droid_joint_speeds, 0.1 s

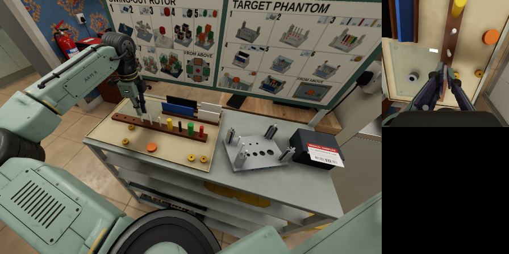R joints -47 102 77 96 -103 -101 69, 737 -18 948, 0 0 -100, -86 51 0, 7. Torso joints 617. Base. Head -23 47. Camera 230 -31 1346, 63 -27 -73, -39 -92 0

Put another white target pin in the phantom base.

[0.10, 0.36, -0.21, -0.33, -0.32, -0.25, 0.08, 1.00, -0.015, 0.000, 0.000, 0.00, 0.00, 0.00]
